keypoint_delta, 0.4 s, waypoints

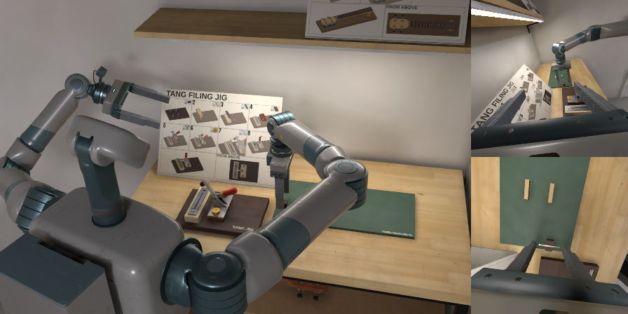R 87 1067 1373, 0 100 0, -27 0 -96, 70. L -274 810 1496, 94 34 -8, -11 8 -99, 128. Base. Camera 1114, -3 55 83, 100 6 0

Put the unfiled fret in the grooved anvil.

R500505500 L500500500499500501499499501 B500500500
